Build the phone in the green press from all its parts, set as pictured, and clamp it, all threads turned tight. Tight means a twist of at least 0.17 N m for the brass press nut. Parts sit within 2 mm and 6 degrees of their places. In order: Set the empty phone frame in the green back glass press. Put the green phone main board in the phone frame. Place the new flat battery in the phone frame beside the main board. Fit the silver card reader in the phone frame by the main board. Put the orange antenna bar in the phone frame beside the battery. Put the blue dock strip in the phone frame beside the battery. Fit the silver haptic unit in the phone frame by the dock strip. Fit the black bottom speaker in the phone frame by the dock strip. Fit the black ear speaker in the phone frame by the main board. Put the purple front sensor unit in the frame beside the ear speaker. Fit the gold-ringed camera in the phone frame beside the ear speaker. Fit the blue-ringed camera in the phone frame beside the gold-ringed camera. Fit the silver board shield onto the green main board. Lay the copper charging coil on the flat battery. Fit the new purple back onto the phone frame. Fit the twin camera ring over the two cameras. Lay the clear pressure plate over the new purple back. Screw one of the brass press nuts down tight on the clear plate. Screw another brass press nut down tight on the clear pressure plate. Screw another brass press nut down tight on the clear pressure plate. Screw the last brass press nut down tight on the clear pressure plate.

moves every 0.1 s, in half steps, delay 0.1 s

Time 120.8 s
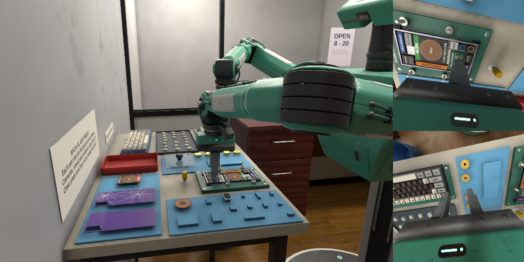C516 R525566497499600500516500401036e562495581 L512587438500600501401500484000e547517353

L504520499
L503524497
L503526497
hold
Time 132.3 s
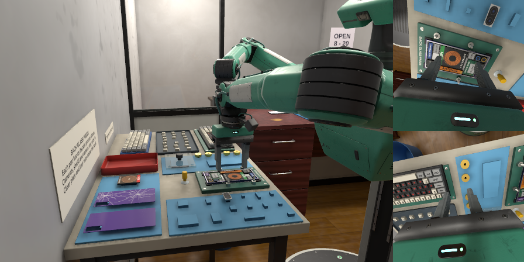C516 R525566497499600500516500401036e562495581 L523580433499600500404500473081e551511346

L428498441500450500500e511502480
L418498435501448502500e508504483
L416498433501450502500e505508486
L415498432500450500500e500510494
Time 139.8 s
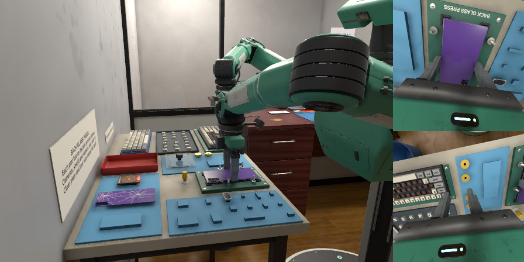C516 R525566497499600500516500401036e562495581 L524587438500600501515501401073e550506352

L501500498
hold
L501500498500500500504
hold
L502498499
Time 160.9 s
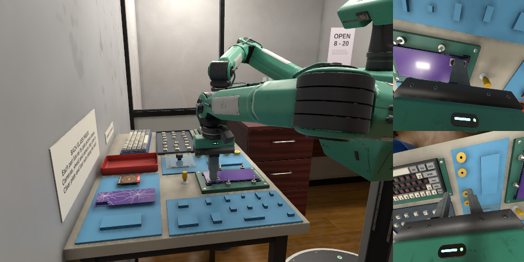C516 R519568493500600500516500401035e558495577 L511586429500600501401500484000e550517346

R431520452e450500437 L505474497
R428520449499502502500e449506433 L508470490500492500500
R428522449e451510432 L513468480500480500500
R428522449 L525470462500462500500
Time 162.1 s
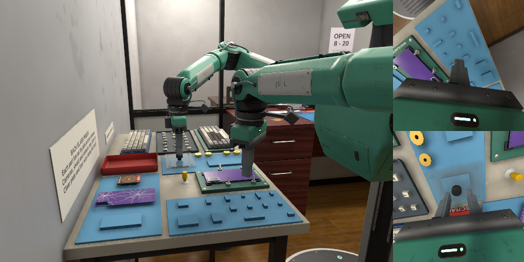C516 R483579470499600500514500401033e534500545 L531569397498600501452500412000e575506318

L556468417499434498500e590498443
L550470424500436500500e584504451
L545476434500440500500e574508459
L531482454500454500500
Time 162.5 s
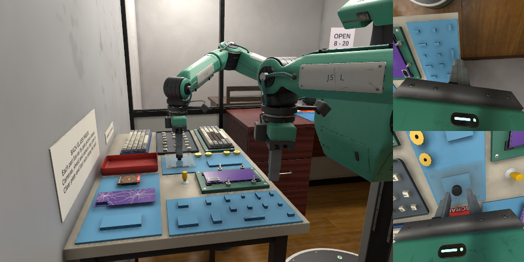C516 R483579471499600500514500401033e534501545 L541563379499600501497501400000e594506305

L519490472499470498500
L510496489
L503496497
L502496501498500501500
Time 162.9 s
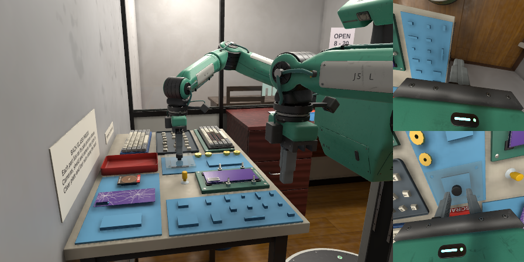C516 R483580471499600500514500401033e534501545 L545561374499600501516501401000e602507300

L501498502
hold
hold
L502498501
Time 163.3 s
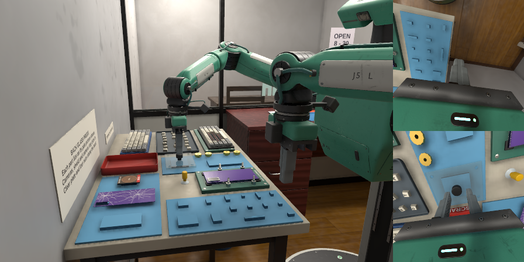C516 R483580471499600500514500401033e534501545 L544561374499600500516500401000e602507301

L503498503
hold
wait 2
R503500503500498500500
R502504508500496500500
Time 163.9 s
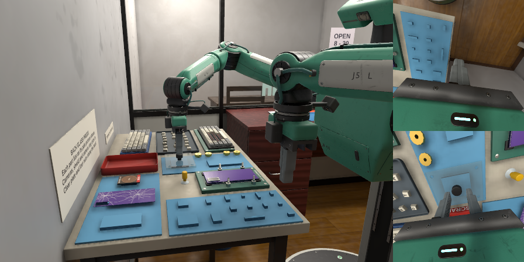C516 R483580471499600500514500401033e534501545 L545561374499600500516500401000e602507301

R502514508
R501522504
R502522501
R502516501500500500500
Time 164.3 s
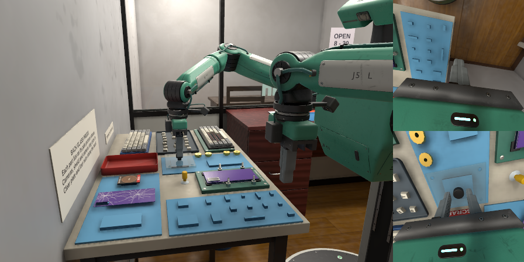C516 R483583472499600500516500401033e534502545 L545561374499600500516500401000e602507301

hold
hold
R502498499500500500483
hold
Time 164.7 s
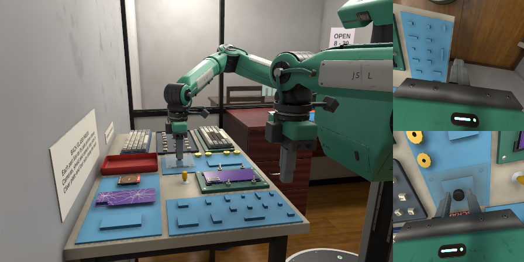C516 R483585472499600500516500401033e533503545 L545561374499600500516500401000e602507301

hold
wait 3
R501486502500500500490
R502474501
R504458499
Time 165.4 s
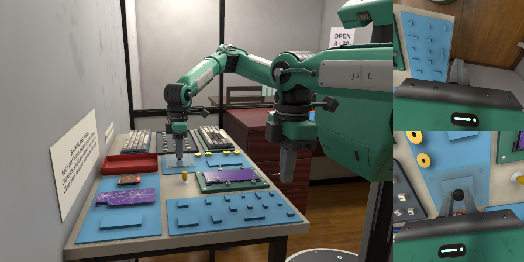C516 R483584471499600500516500401022e533503545 L545561374499600500516500401000e602507301

R511452495e507478496
R525462485e506478490
R544482472e503482487 L502498501
R562492461e502484483
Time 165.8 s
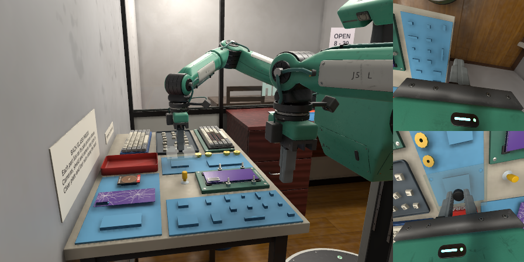C516 R485576470499600500516500401022e535499545 L545561374499600500516500401000e602507301

R573496454e500484477
R580498450e499484473
R581498447e499482467
R581498447
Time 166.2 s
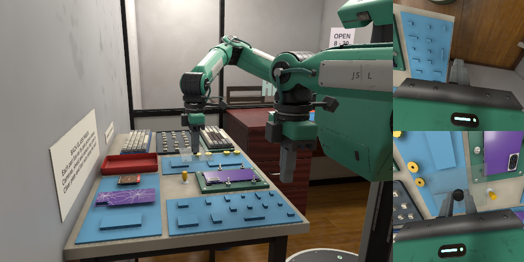C516 R499576460499600500516500401022e536494541 L545561374499600500516500401000e602507301

R581498447
R579496448
R578498450e500482452
R571498456
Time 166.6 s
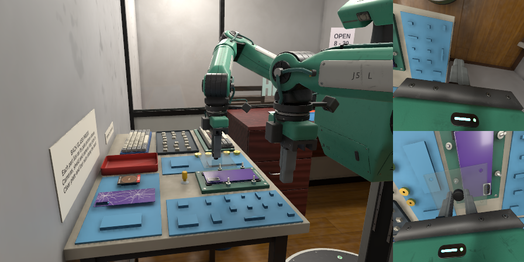C516 R515575448499600500516500401022e536491533 L545561374499600500516500401000e602507301

R559498464
R537502478
R520506490
R508510498
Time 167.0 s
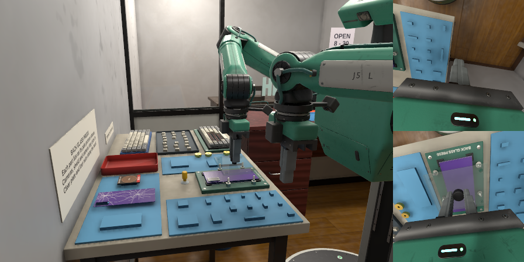C516 R527576439499600500516500401022e536488525 L545561374499600500516500401000e602507301

R504508501
R502504501
hold
hold
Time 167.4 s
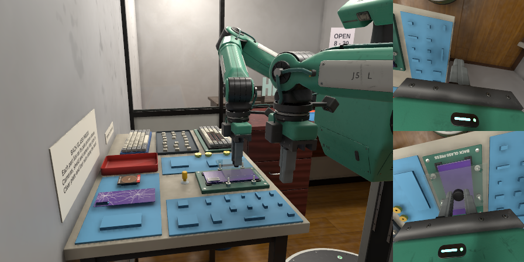C516 R528578438499600500516500401022e535488525 L545561374499600500516500401000e602507301

hold
hold
R501498504
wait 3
R501502504
R501506504
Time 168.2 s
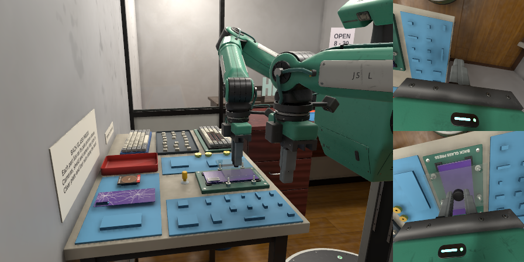C516 R528578439499600500516500401022e535488525 L545561374499600500516500401000e602507301

R501506504
R502504501
R502508501
R502514501
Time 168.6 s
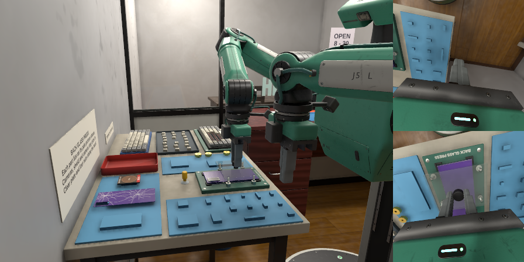C516 R528579439499600500516500401022e535489525 L545561374499600500516500401000e602507301

R501516502
R501512502
hold
hold
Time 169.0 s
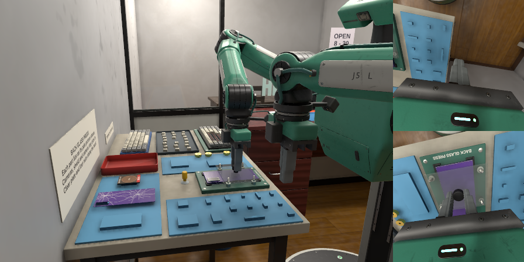C516 R528583439499600500516500401022e534491524 L545561374499600500516500401000e602507301

R502502501500500500510
R502502501500500500508
R501500502
hold
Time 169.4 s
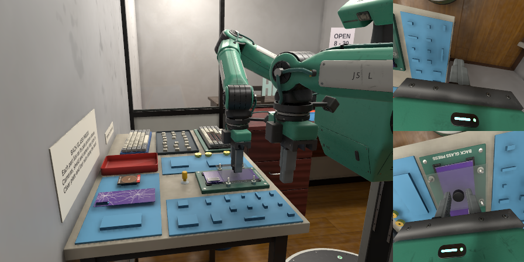C516 R528583439499600500516500401031e534491524 L545561374499600500516500401000e602507301

R501492502e503494497
R502486501
R503480503
R502480506
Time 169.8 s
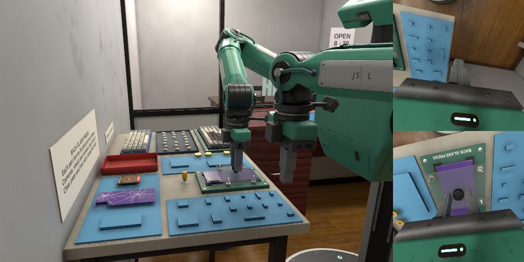C516 R528582439499600500516500401030e534490524 L545561374499600500516500401000e602507301

R495480514500496500500
R489482530500488500500
R480486555500482500505
R471494576500476500500e508512577
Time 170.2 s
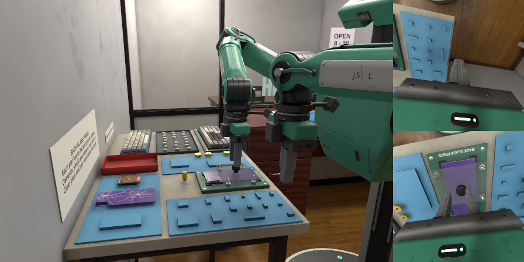C516 R527578442499600500520500402030e535489528 L545561374499600500516501401000e602507301

R466498590500474500500e513516586
R465498594500474500500e517520588
R463498595500474500500e519524588
R463498595500474500500e523526585
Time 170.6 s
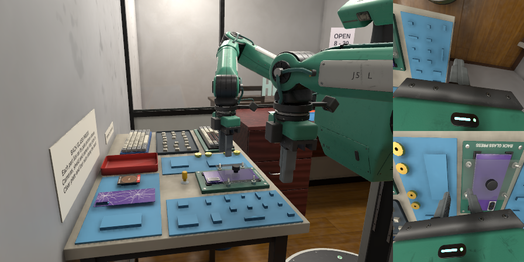C516 R520577459499600500537500407035e539492545 L545561374499600500516500401000e602507301

R463498593500474500500e526526580
R463500593501474502500e528528575
R468502581501476502500e527524563
R477506560500478500500
